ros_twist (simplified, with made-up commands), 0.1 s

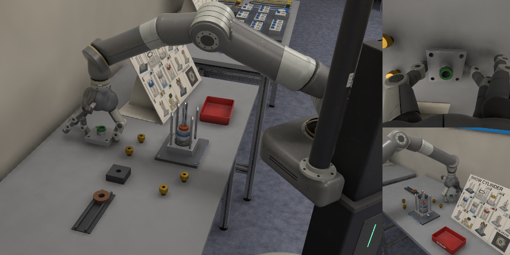R 569 487 25, 2 2 -100, 72 70 3, 77, tips 0 -52 176, 30 112 167, 0 48 178, -30 111 168. Base. Camera -653 909 824, 72 -46 -51, -51 -86 6

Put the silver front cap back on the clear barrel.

twist: {linear: {x: 0.009, y: -0.001, z: 0.012}, angular: {x: 0.00, y: 0.00, z: 0.00}}
gripper: {position: 0.063}
thumb: {thumb_x: 0.000, thumb_y: 0.000, thumb_z: 0.000}
index: {index_x: 0.000, index_y: -0.026, index_z: 0.020}
middle: {middle_x: 0.000, middle_y: 0.000, middle_z: 0.000}
ring: {ring_x: 0.000, ring_y: -0.006, ring_z: 0.011}
cmd_vel: {linear: {x: 0.000, y: 0.000}, angular: {z: 0.00}}
